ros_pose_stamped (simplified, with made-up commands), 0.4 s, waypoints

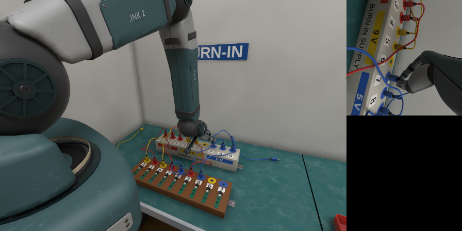R 639 115 103, 65 -40 -65, 52 85 0, 0, tips 15 39 124, 17 52 125, 7 44 68. Base. Camera 62 -236 508, 64 66 -39, 70 -71 -6
pose: {position: {x: 0.6389, y: 0.1145, z: 0.1034}, orientation: {x: 0.246, y: 0.874, z: -0.113, w: 0.403}}
gripper: {position: 0.0000}
thumb: {thumb_x: 0.0155, thumb_y: 0.0392, thumb_z: 0.1237}
index: {index_x: 0.0172, index_y: 0.0525, index_z: 0.1249}
middle: {middle_x: 0.0065, middle_y: 0.0436, middle_z: 0.0683}
base: {forward: 0.0000, left: 0.0000, turn_left: 0.000}

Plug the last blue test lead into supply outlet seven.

pose: {position: {x: 0.6414, y: 0.1139, z: 0.1021}, orientation: {x: 0.246, y: 0.875, z: -0.114, w: 0.403}}
thumb: {thumb_x: 0.0168, thumb_y: 0.0534, thumb_z: 0.1184}
index: {index_x: 0.0194, index_y: 0.0376, index_z: 0.1187}
middle: {middle_x: 0.0065, middle_y: 0.0437, middle_z: 0.0643}
base: {forward: 0.0000, left: 0.0000, turn_left: -0.001}
